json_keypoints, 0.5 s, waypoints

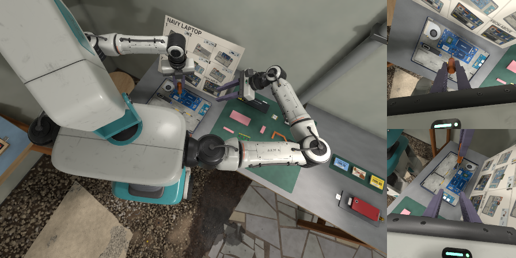R 377 -281 175, 0 71 -71, 100 0 0, 44. L 398 -89 170, 0 1 -100, 23 -97 -1, 20. Base. Camera -73 -191 940, 33 1 -95, 12 -99 3
{"right": {"points": [377.3, -365.9, 259.8, 345.0, -280.9, 175.1, 409.1, -281.0, 174.9]}, "left": {"points": [397.8, -89.5, 289.7, 402.4, -108.3, 169.6, 393.4, -69.3, 169.9]}, "base": [0.0, 0.0, 0.000]}

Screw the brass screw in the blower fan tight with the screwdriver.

{"right": {"points": [377.2, -365.8, 260.1, 345.0, -280.9, 175.4, 409.1, -280.9, 175.2]}, "left": {"points": [394.8, -95.0, 281.8, 406.7, -103.5, 161.8, 382.5, -86.5, 161.8]}}
